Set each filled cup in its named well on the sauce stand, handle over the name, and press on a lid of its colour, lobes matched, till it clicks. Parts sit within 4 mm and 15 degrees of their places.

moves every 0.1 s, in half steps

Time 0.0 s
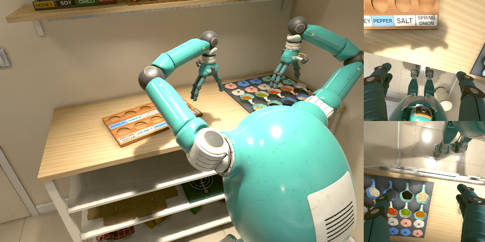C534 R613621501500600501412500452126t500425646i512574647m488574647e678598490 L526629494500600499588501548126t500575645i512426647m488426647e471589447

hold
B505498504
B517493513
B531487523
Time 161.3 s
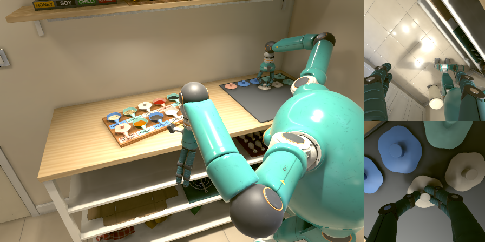C534 R627674603500600499600500490011t500484646i512508648m488517646e671593547 L505633384500600499549501587126t500575645i512426647m488426647e530598317

R500480500t500506498i500497498m500497499
R499460499t500508497i500496497m500495499
R490436493
R474424484t500507497i500495497m500494498
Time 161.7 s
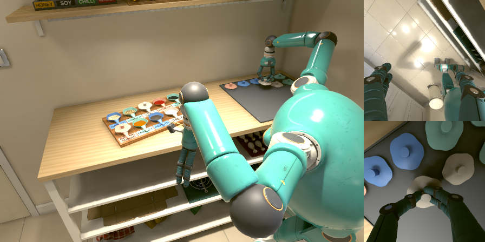C534 R625664602500600500599500490007t500487645i512507646m488516646e672592545 L505633384500600499549501587126t500575645i512426647m488426647e530598317

R437440469500502500500t500508497i500494497m500493497e494504506
R402466452500504500500m500492497e480516522
R385488443499506499500t500509497i500494498m500492497
R380496440499506499500t500507497i500495498
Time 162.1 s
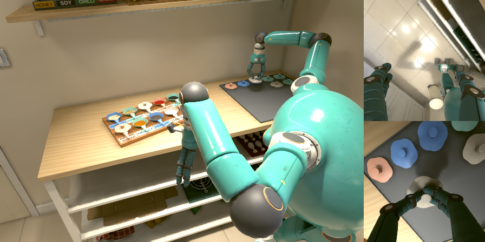C534 R604657592500600500599500486005t500488644i512506645m488515646e668594549 L505633384500600499549501587126t500575645i512426647m488426647e530597317

R380502440499506501500
R380502440499508501500t500508497
R380500440500508500500
R380500440500508500500
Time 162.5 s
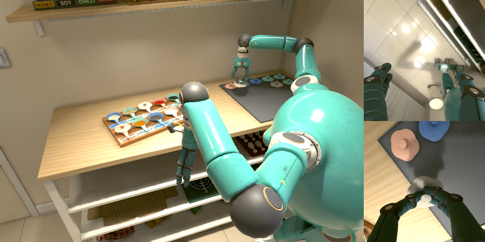C534 R578657579500600501598500481005t500488644i512506645m488515646e653602558 L505633384500600499549501587126t500575645i512426647m488426647e530598317

R381502439500508500500e400538531
R380502440500508500500
R380500443500508500500
R381500442500508500500
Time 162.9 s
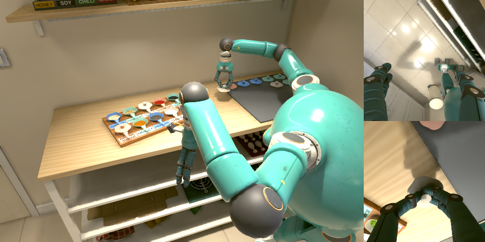C534 R551657566500600501597500475005t500488644i512506645m488515646e629610564 L505633384500600499549501587126t500575645i512426647m488426647e530597317

R380500440500508500500
R381500442500506500500
R380500440499506501500
R380500440500506503500i500496499m500491497
